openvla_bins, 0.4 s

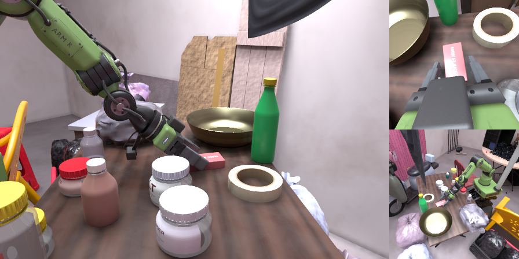R 6 66 657, 74 54 39, 25 33 -91, 68. Camera 1014, 1 -94 -34

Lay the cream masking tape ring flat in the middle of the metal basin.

133 110 118 128 129 129 184
